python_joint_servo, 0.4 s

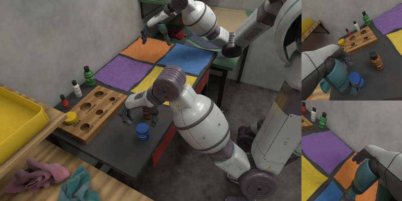R joints 43 26 -9 126 22 -103 22, 644 -241 970, 0 0 -100, 100 0 0, 119, tips 21 -14 152, 30 130 154, 6 130 155. L joints 27 17 9 137 20 -104 7, 547 296 937, 1 0 -100, -100 0 -1, 70, tips 22 -13 153, 30 -103 155, 6 -103 155. Torso joints 483. Base. Camera 306 802 1560, 26 -68 -68, -95 -30 -7
right.servo_j([0.742, 0.450, -0.154, 2.202, 0.385, -1.795, 0.388])
right.gripper.move(0.119)
right.move_thumb(0.021, -0.014, 0.152)
right.move_index(0.030, 0.130, 0.154)
right.move_middle(0.006, 0.130, 0.155)
left.servo_j([0.468, 0.298, 0.153, 2.388, 0.345, -1.808, 0.116])
left.gripper.move(0.070)
left.move_thumb(0.022, -0.013, 0.153)
left.move_index(0.030, -0.103, 0.155)
left.move_middle(0.006, -0.103, 0.155)
torso.move(0.483)
base.move(0.000, 0.000, 0.000)

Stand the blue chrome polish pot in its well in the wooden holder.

left.servo_j([0.415, 0.292, 0.150, 2.365, 0.336, -1.734, 0.098])
left.gripper.move(0.064)
left.move_thumb(0.022, -0.015, 0.153)
left.move_index(0.030, -0.102, 0.155)
left.move_middle(0.006, -0.101, 0.155)
